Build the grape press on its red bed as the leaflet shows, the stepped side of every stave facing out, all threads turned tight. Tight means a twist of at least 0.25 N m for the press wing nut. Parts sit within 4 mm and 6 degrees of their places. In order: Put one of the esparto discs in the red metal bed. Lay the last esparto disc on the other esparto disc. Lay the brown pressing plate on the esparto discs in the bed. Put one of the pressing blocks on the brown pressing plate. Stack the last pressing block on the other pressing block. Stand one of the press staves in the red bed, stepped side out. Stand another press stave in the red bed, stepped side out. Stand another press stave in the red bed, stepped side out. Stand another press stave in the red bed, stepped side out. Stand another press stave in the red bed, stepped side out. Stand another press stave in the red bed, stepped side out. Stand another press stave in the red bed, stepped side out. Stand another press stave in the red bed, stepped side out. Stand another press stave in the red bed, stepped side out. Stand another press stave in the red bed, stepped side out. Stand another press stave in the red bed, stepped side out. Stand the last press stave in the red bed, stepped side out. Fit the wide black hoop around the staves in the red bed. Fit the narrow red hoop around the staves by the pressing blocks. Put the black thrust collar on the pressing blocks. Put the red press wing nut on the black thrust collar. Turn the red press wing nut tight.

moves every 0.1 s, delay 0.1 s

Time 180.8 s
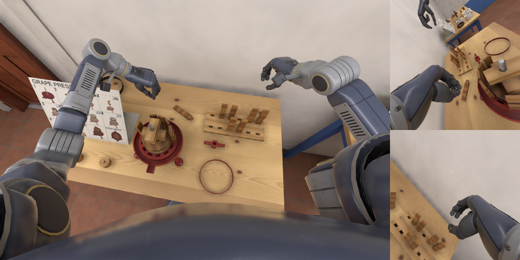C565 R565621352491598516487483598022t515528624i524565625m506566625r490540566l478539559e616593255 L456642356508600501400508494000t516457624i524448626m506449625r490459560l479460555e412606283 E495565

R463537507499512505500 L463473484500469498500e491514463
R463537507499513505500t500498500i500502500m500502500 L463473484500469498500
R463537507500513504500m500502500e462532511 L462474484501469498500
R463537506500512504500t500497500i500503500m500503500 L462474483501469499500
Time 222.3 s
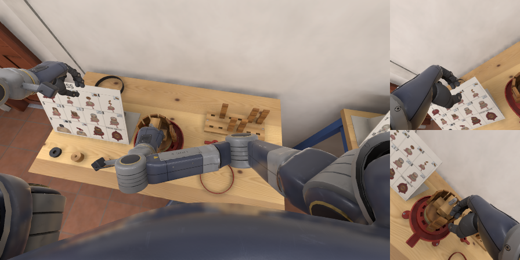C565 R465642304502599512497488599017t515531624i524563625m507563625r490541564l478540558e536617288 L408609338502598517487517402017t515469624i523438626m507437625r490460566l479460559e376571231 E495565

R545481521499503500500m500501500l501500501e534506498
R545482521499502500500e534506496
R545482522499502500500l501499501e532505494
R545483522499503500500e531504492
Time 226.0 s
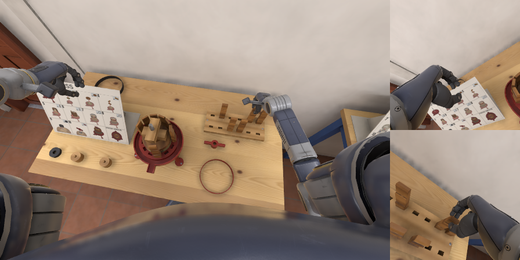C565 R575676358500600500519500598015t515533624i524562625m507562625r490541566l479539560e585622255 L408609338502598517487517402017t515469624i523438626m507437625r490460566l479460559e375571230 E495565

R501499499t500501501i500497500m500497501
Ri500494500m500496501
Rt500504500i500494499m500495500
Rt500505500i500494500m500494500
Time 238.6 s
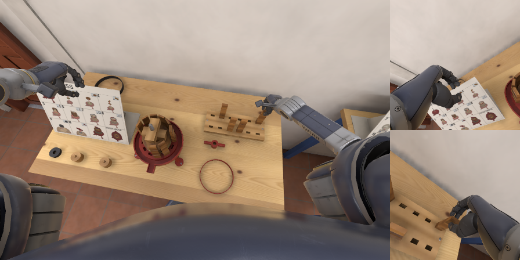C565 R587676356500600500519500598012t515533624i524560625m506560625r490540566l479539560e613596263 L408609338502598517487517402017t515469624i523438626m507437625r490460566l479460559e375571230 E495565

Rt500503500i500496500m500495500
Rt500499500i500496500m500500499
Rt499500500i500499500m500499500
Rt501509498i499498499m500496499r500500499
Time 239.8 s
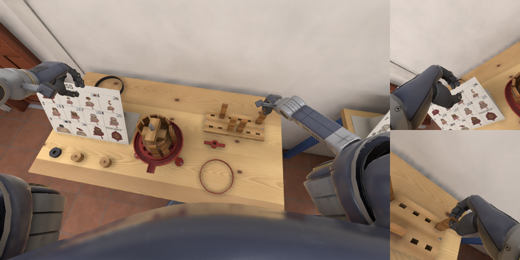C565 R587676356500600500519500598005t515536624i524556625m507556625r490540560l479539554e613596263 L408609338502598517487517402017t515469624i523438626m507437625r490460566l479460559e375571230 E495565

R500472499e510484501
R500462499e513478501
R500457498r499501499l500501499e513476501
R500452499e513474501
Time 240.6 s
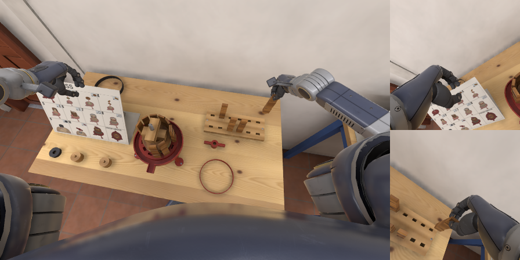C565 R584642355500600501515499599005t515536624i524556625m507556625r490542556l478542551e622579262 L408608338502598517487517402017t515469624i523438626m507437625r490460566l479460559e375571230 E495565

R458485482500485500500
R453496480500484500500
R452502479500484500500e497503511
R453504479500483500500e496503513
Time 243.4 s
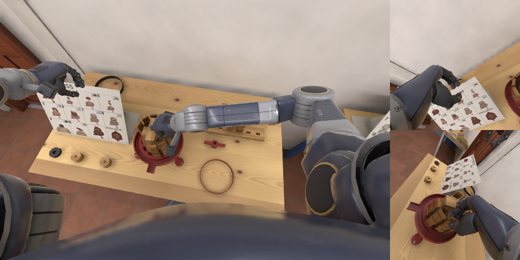C565 R474651315497600502410497544005t515536624i523556625m507556625r490543556l478542551e577594309 L408609338502598517487517402017t515469624i523438626m507437625r490460566l479460559e375571230 E495565

R503501499499495500500
R503502499
R502503499500499500500
R501504498
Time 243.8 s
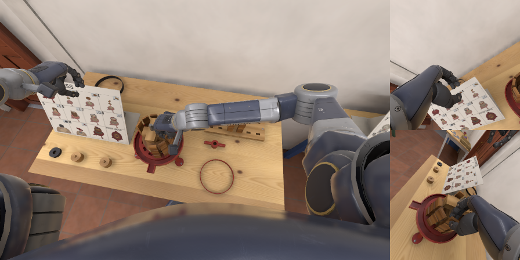C565 R474652315497600501409497540005t515536624i523556625m507556625r490543556l478542551e578592310 L408609338502598517487517402017t515469624i523438626m507437625r490460566l479460559e376571230 E495565

R501505498
R501505499
hold
hold
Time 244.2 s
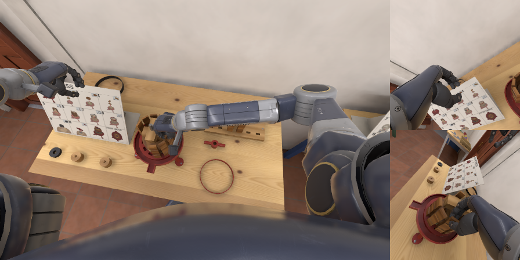C565 R474653315497600501408497540005t515536624i523556625m507555625r490543556l478542551e578592310 L408609338502598517487518402017t515469624i523438626m507437625r490460566l479460559e375571230 E495565

hold
hold
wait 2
R503500499
R503496499
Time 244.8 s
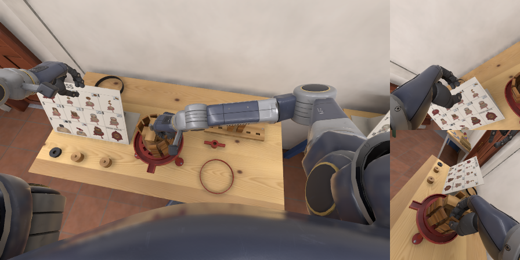C565 R474653315497600501408497540005t515536624i523556625m507555625r490543556l478542551e578592310 L408609338502598517487517402017t515469624i523438626m507437625r490460566l479460559e375571230 E495565

R501496499
R501497499
hold
hold
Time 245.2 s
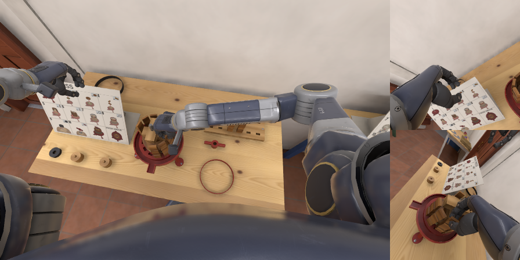C565 R474652315498600501408498540005t515536624i523556625m507555625r490543556l478542551e578592310 L408609338502598517487517402017t515469624i523438626m507437625r490460566l479460559e376571230 E495565

hold
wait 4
R502499499
hold
hold
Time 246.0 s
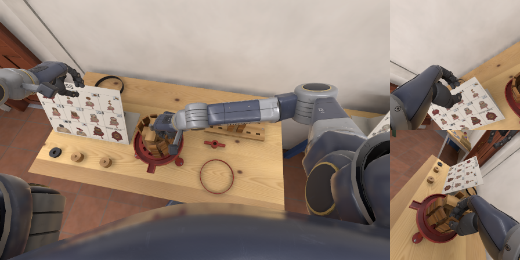C565 R474652315497600501408497540005t515536624i523556625m507555625r490543556l478542551e578592310 L408609338502598517487517402017t515469624i523438626m507437625r490460566l479460559e376571230 E495565

hold
R501500499498499500500
R500500499497498500500
R501501499
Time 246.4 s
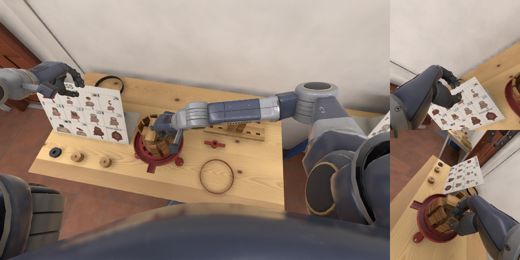C565 R475652315498600499408498539005t515536624i523556625m507555625r490543556l478542551e578591311 L408609338502598517487517402017t515469624i523438626m507437625r490460566l479460559e376571230 E495565

R501502499
R501504499
R501506499
hold
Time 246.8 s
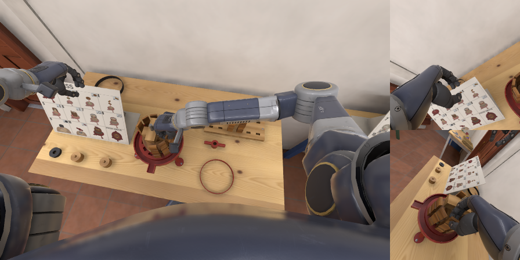C565 R474653315498600498408499539005t515536624i523556625m507555625r490543556l478542551e578591311 L408609338502598517487517402017t515469624i523438626m507437625r490460566l479460559e376571230 E495565

R502501499
hold
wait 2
R501502499
R501505499t500519493i499492497
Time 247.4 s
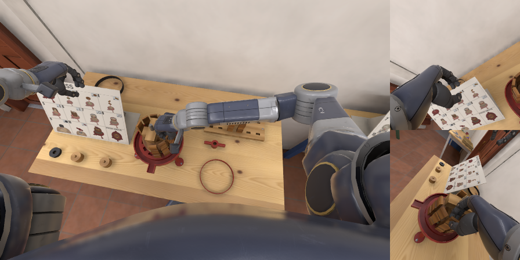C565 R475654315498600498408499539005t515536624i523556625m507555625r490543556l478542551e578592310 L408609338502598517487517402017t515469624i523438626m507437625r490460566l479460559e376571230 E495565

R501507499
R501507499t500515495i499494498m499492496
Rt500505499i499498500m500497499
R501501499t500499500i500501500m500501500
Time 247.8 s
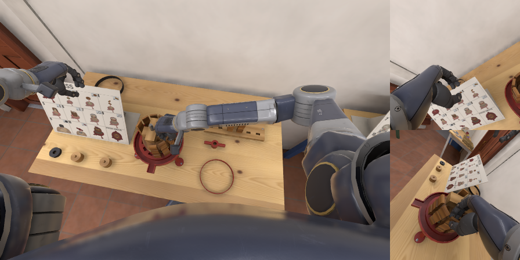C565 R474657315497600498408498538005t515536624i524556625m507555625r490543556l478542551e578593309 L408609338502598517487517402017t515469624i523438626m507437625r490460566l479460559e376571230 E495565

Rt500498500i500502500m500502500
Rt500497500i500503500m500503500
Rt500497500i500504500m500504500
Rt500496500i500505500m500505500r500499502l501498502
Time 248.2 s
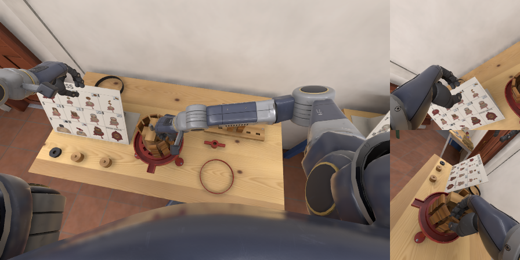C565 R474657315498600498408499539010t515533625i523559626m507558625r490543556l478542551e578593309 L408609338502598517487517402017t515469624i523438626m507437625r490460566l479460559e376571230 E495565

Rt500498500m500504500r500498506l500499503
Rr500500505l500498505
Rr500499503
R501497499r500500502l500500502
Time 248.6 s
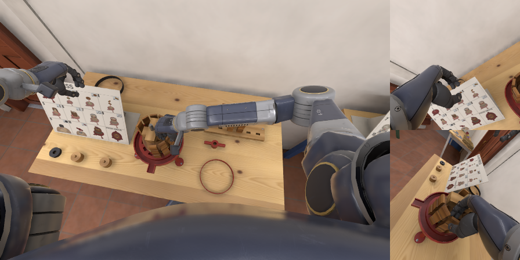C565 R474657315498600498408499539018t515530625i523563626m507563625r490541561l478540554e578593309 L408609338502598517487517402017t515469624i523438626m507437625r490460566l479460559e376571230 E495565

R501487499r500500502l501500502e499490507
R501475499r500500502
R501465500r500500502
R502460499r500500502l500500502
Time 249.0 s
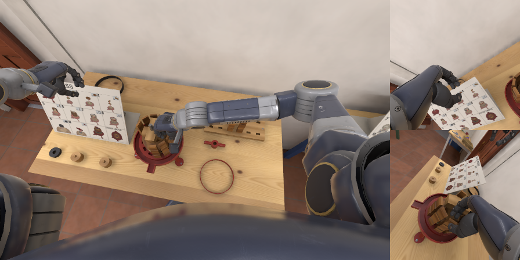C565 R474651315497600498408498539018t515530625i523564626m507563625r490541563l479540558e578590311 L408608338502598517487517402017t515469624i523438626m507437625r490460566l479460559e376571230 E495565

R502459498r500500502
R501462499r500499501e498478510
R501469499r500499501e497479509
R501477499
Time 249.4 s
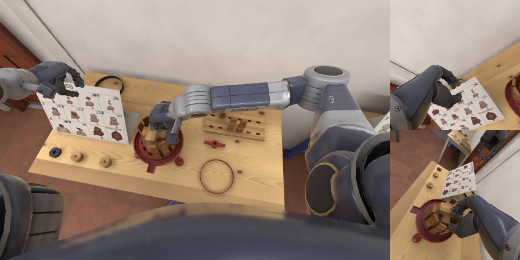C565 R474634315497600498408498539018t515530625i523564626m507563625r490541566l478539559e578581316 L408608338502598517487517402017t515469624i523438626m507437625r490460566l479460559e376571230 E495565

R501487499
hold
hold
hold
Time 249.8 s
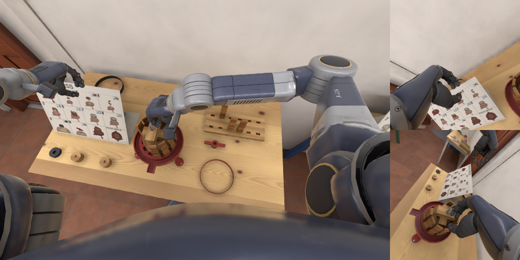C565 R474628315497600498408499539018t515530625i523564626m507563625r490540566l478540559e578577317 L408608338502598517487517402017t515469624i523438626m507437625r490460566l479460559e376571230 E495565

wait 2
R501505499e499504501 L501504499e500505501
R501513499e499513501 L501513499e500513501
R501519499e499520500 L501520499e500520501
R501522499e500522500 L501522499e500522501
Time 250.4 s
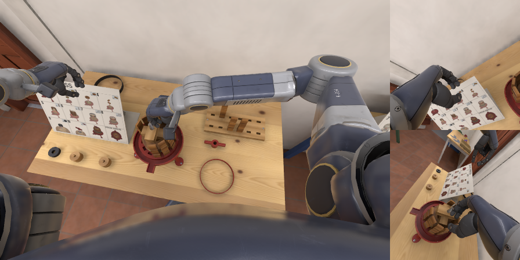C565 R474628315498600498408499539018t515530625i523564626m507563625r490540566l478540559e578577317 L408609338502598517487517402017t515469624i523438626m507437625r490460566l479460559e376571230 E495565

R501521499e500521500 L502520499e500522501
R502515499500500500500e500517500 L502514499e500517501
R502506499e499509500 L501506498
L501501498
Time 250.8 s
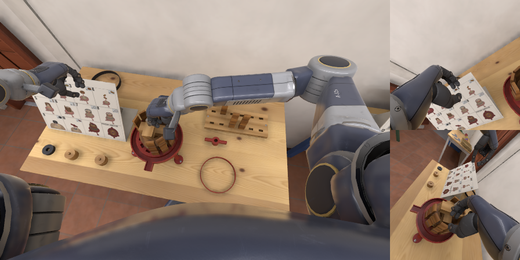C565 R474628315498600498408499539018t515530625i523564626m507563625r490540566l478540559e578578317 L408609338502598517487517402017t515469624i523438626m507437625r490460566l479460559e376571230 E495565

hold
hold
hold
R515498504500504500500 L515504503
R531494509501507501500 L530509506499500500500
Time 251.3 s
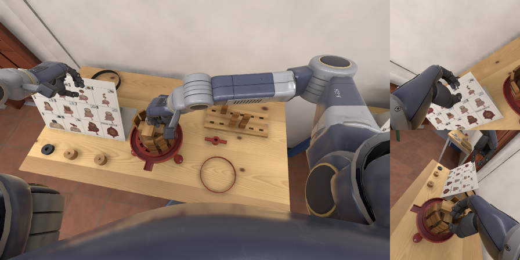C565 R474628315498600498408499539018t515530625i523564626m507563625r490540566l478540559e578577317 L408609337502598517487517402017t515469624i523438626m507437625r490460566l479460559e376571230 E495565

R543492513502510501500e541496481 L543512508
R550491516502512501500e545493475 L549514509498500501500
R551490517502512501500e546492470 L551515510498501501500
R550490517502512501500e543492466 L550516510498501500500i501499500
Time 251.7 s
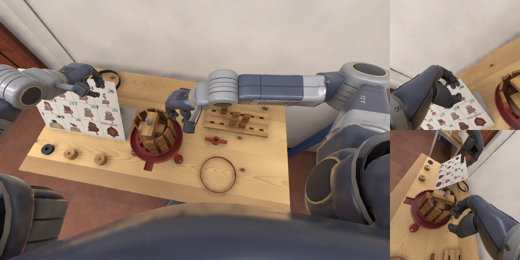C565 R491625321496600500414496552018t515530625i523564626m507563625r490540566l478540560e595576308 L424614341502599515487515402017t515469624i523438626m507437625r490460566l479460559e376576242 E495565

R550491517502512501500e540491462 L549516510498501500500
R550491516502513501500e537490459 L549516510
R551490516502513501500 L549516510499500501500
R551490517502512501500 L549516510498500501500t500501501m499499500e524514546
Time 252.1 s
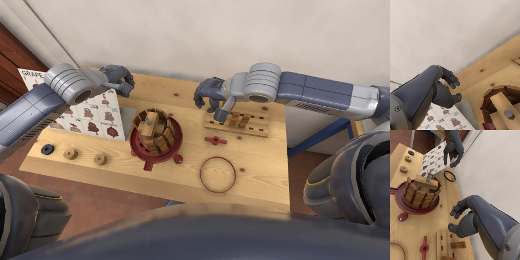C565 R513621328494600505426493567018t515530625i523564626m507563625r490540566l478540560e613572291 L446621346502599512485513402018t515469624i524437626m507437625r490460566l479460559e381583262 E495565

R550491517502512501500 L550516510498501500500e528511544
R550491517502513501500 L550516510498501500500t500501500m500499500e531511541
R550490517502513501500 L549516510e534510538
R550490517502512501500 L548516510499500500500i500499500e536509535
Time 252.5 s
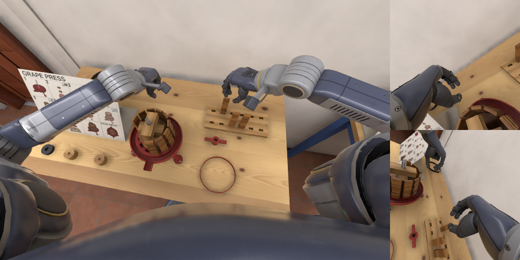C565 R536617336494599509440489580018t515530625i523564626m507563625r490540566l478540559e623568271 L468629350501600509485509402019t515470625i524437626m506436626r490460566l479460559e393589282 E495565

R549490517502512501500 L548516510498501500500e539507532
R549490516502513501500 L548516510e541505529
R549490516502513501500 L548516510499501500500e542503526
R547491516502512500500 L548516510m500499500e544502524
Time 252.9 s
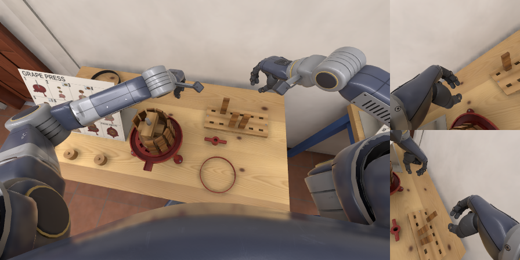C565 R558612344494599513457486589018t515530625i523564626m507563625r490540566l478540560e626564257 L489637355500600506484506402020t515471624i524436626m507436626r490460566l479460559e411592296 E495565

R539492513502510500500 L548515510499500500500e546501521
R529493510501507501500 L548515510498500500500e547499517
R515496505501504500500 L548515510e548497513
L547515510499501499500t500501500i500499500e549496510
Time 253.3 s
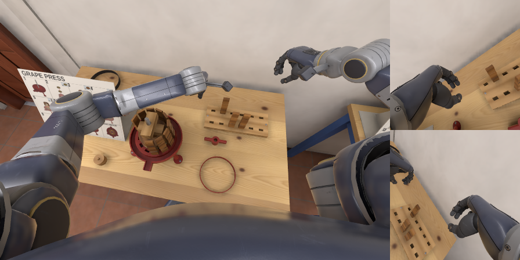C565 R576609350495599516471483594018t515530625i523564626m507563625r490540566l478540559e626562250 L511644359500600503483503401020t515471624i524436626m507435626r490460566l479460559e431592305 E495565

L547515510499501499500e552494507
L545515510499501500500
L536517508
L524517506500500499500
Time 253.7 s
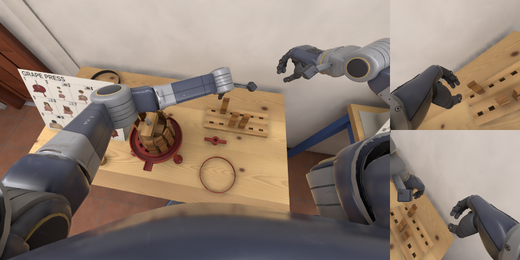C565 R577609351495599516472483595018t515530625i523564626m507563625r490540566l478540559e626562250 L532652364499600500482500402022t515472624i524435626m507435626r490460566l479460559e454590308 E495565

L511510503
hold
hold
hold
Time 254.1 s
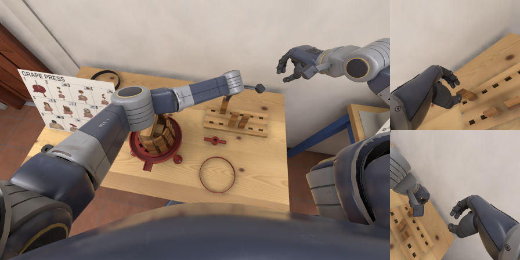C565 R576609351495599516472483595018t515530625i523564626m507563625r490540566l478540559e626562250 L539657365500600500482500402022t515472624i524435626m507435626r490460566l479460559e463590306 E495565

hold
hold
hold
hold
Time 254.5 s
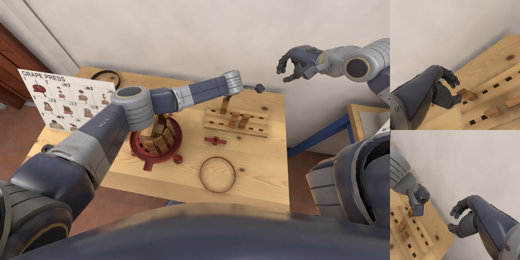C565 R577609351495599516472483594018t515530625i523564626m507563625r490540566l478540560e626562250 L539656365500600500482500402022t515472624i524435626m507435626r490460566l479460559e463590306 E495565

R498499498 L498499499
R497499498 L497499500
hold
hold
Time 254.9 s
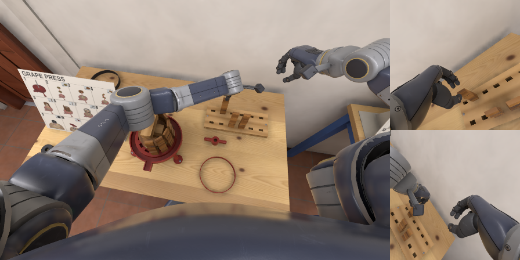C565 R576609351495599516472483595018t515530625i523564626m507563625r490540566l478540560e626562250 L539656366500600500482500402022t515472624i524435626m507435626r490460566l479460559e463590306 E495565

hold
L499506498
L499513498500501500500t500497500i500503500m500503500
L499516499t501495499i499504499m500503499
L498514499t500498500i500502500m500502500
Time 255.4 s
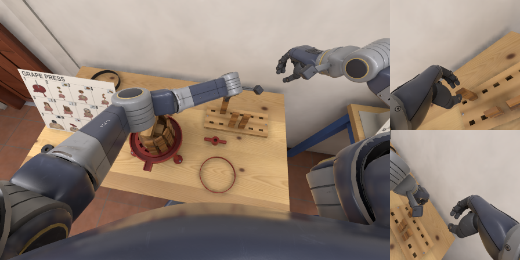C565 R576609351495599516472483594018t515530625i523564626m507563625r490540566l478540559e626562250 L539659366500600500481500402021t515471624i524435626m507436626r490460566l479460559e463591306 E495565

L498508499
hold
hold
Lt500497500i500506500m500505500
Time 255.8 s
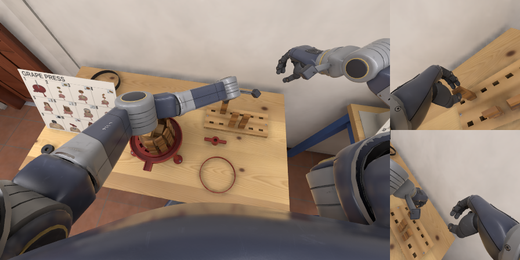C565 R576609351495599516472483594018t515530625i523564626m507563625r490540566l478540560e626562250 L538664366500600500481500402017t515469624i524437626m507437626r490460566l479460559e464592304 E495565

Lt500496500m500506500
Lt500496500i499507499m500506499
Lt500496500i499507499m500506499
Lt500501500i500503500m500506500
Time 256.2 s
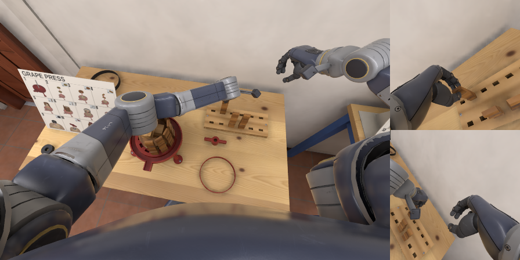C565 R576609351495599516472483594018t515530625i523564626m507563625r490540566l478540559e626562250 L538664366500600500481500402008t515466625i524444626m507443625r490460566l479460559e464592304 E495565

Lt501492498i499503499m499502499r500500499
Lt502484494i499505497m499504497r500500497l500500498
Lt503477491i498508496m499507495
Lt502480492i498509496r500500497l501500497
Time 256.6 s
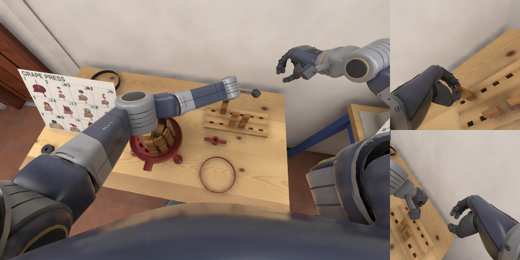C565 R576609351495599516472483594018t515530625i523564626m507563625r490540566l478540559e626562250 L538664366500600500481500402005t515465624i524444625m506444625r490460564l479460558e464592304 E495565

Lt502481493i498511496m499510495r500500497
Lr500500497l501500498
Lr500500497l500500498
hold
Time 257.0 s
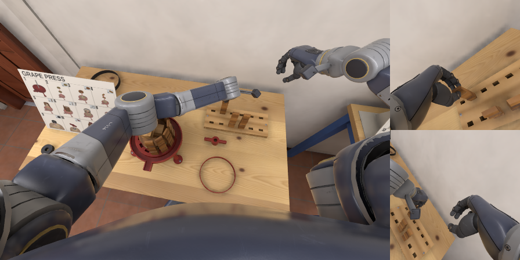C565 R576609351495599516472483594018t515530625i523564626m507563625r490540566l478540559e626562250 L538664366500600500481500402005t515464624i525445625m505444625r490460561l479460555e464592304 E495565

L499497498i497510496r500499497l500500498
L499484498
L499469499l500499498e493488509
L499459500e492484511
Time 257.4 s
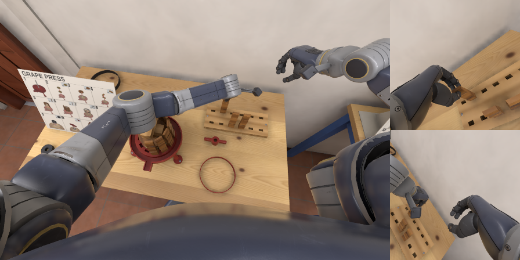C565 R576609351495599516472483594018t515530625i523564626m507563625r490540566l478540559e626562250 L538659366500600500481500402005t515464624i524445625m505444625r491459558l479460553e463591305 E495565

L499453499t502481493r499499499e493483510
L499448498e494481510
L498445498r499499499l500499499e495479510
L496445497500501500500e493479510
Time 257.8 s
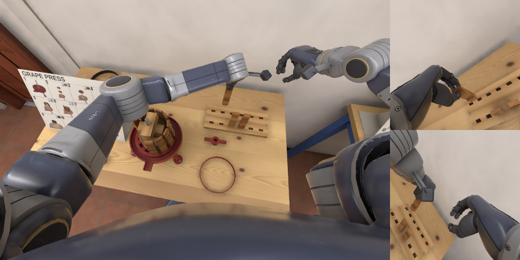C565 R576609351495599516472483594018t515530625i523564626m507563625r490540566l478540559e626562250 L538638366500600500481500402005t515464624i524445625m505444625r490458557l479459552e459584310 E495565

L491446495500503500500e488480509
L480452490500507500500e476484508
L469458486500511500500
L459468482499514500500
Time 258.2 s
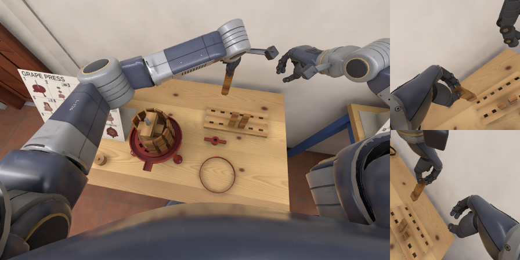C565 R576609351495599516472483594018t515530625i523564626m507563625r490540566l478540559e626562250 L532616363500600501474501403005t515464624i524445625m505444625r490458556l478458551e451576314 E495565

L453477480499516500500
L450486478500518500500e444505488
L450490477500519500500e444506482
L449493477500518500500e447509476
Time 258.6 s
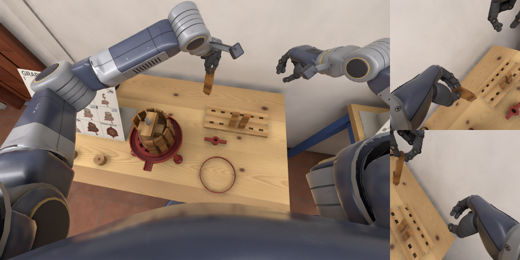C565 R576609351495599516472483594018t515530625i523564626m507563625r490540566l478540559e626562250 L512606355500600501451501413005t515464624i524445625m505444625r490458556l478458551e429576311 E495565

L449494477499518500500e450510471
L449494477499519500500e454509468
L449494477500519499500e458509464
L449494477500518499500e462509462
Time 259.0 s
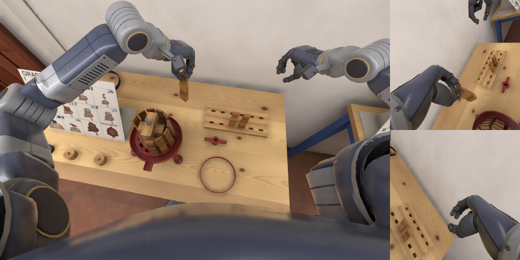C565 R577609351495599517472483594018t515530625i523564626m507563625r490540566l478540559e626562250 L490604345500600501429501430005t515464624i524445625m505444625r490458556l478458551e406580299 E495565

L448494477499518500500
L448494477499519500500
R499499499 L449494477499519499500
L449494478499518499500
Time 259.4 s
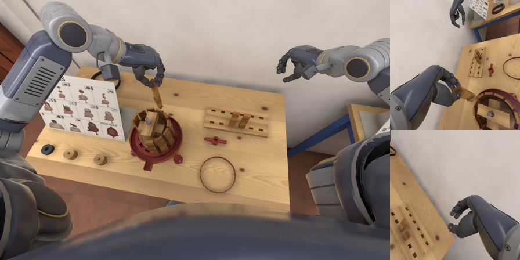C565 R577609351495599516472483594018t515530625i523564626m507563625r490540566l478540559e627562250 L468601336501600501412502452005t515464624i524445625m505444625r490458556l478458551e391584283 E495565

L449496478499518500500e485502469
L449502478500519500500e488502470
L451510479500518500500t501481494i498511496r500499499e492506471
L459524482499514499500e498513474
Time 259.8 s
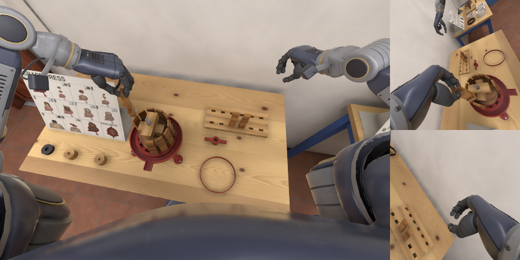C565 R577609351495599516472483594018t515530625i523564626m507563625r490540566l478540560e627562250 L446601326502600501402502479005t515464624i524445625m505444625r490458556l478458551e384587268 E495565

L469538486499511500500e503519476
L483548492499507500500e508522480
L494552497e512523484
L502552499e514523487
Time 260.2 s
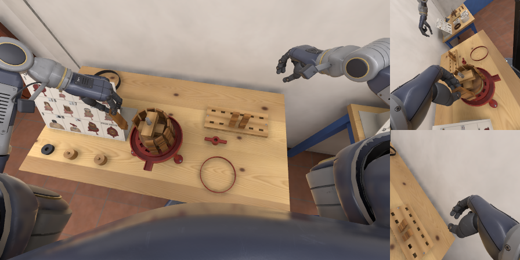C565 R577609351495599516472483594018t515530625i523564626m507563625r490540566l478540559e627562250 L435618322503600500400503492005t514465625i524446625m505444625r490457556l478458551e386594257 E495565

L508547500e514520491
L514535500e512515496
L517523500e509511500
L512511500
